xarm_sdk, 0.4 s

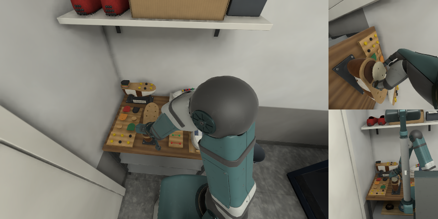R 401 320 167, 60 -9 -80, 7 100 -7, 36, tips 15 12 124, 15 80 125, 6 45 63. Base. Head 5 50. Camera 17 180 813, 64 6 -77, 9 -100 0
arm.set_servo_cartesian([400.6, 320.0, 167.4, -175.2, 36.8, 179.1])
arm.set_gripper_position(317)
arm.move_thumb(15.0, 11.7, 124.4)
arm.move_index(14.9, 80.1, 125.2)
arm.move_middle(6.3, 44.8, 62.9)
base.move(0.0, 0.0, 0.0)
head.move(5.0, 50.1)

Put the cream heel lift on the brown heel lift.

arm.set_servo_cartesian([399.8, 320.0, 163.9, -175.2, 36.9, 179.1])
arm.set_gripper_position(180)
arm.move_thumb(15.1, 25.6, 122.6)
arm.move_index(16.1, 66.8, 123.5)
arm.move_middle(6.3, 44.4, 63.2)
head.move(5.1, 50.1)
